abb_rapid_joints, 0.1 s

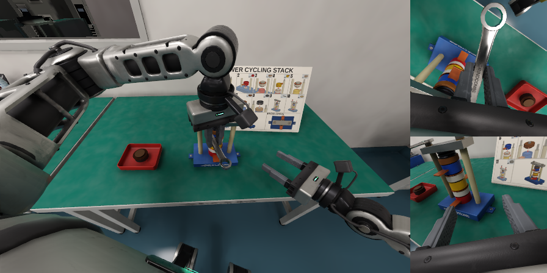R joints 47 69 -86 121 -106 -13 -17, 412 -108 129, 57 81 -17, 82 -57 0, 68. L joints 91 31 -79 117 95 -99 124, 359 75 218, 2 -2 -100, -61 79 -3, 17. Torso joints 414. Base. Head 17 46. Camera 119 23 489, 66 21 -72, 30 -95 0
T_ROB_R: MoveAbsJ [46.6,68.7,-86.0,121.5,-106.0,-12.6,-16.9], vmax, fine, tool0;
T_ROB_R: g_MoveTo 68.4;
T_ROB_L: MoveAbsJ [90.7,31.4,-78.8,117.0,94.5,-98.9,123.6], vmax, fine, tool0;
T_ROB_L: g_MoveTo 16.7;
Set_torso [414.5];
Set_base [0.0,0.0,0.0];
Set_head [17.5,45.9];

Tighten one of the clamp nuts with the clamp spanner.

T_ROB_R: MoveAbsJ [46.0,68.8,-85.0,122.0,-104.4,-12.1,-18.7], vmax, fine, tool0;
T_ROB_L: MoveAbsJ [90.7,35.7,-78.4,121.3,96.5,-100.0,114.3], vmax, fine, tool0;
T_ROB_L: g_MoveTo 0.0;
Set_torso [413.2];
Set_base [-0.1,0.1,0.0];
Set_head [17.3,45.7];
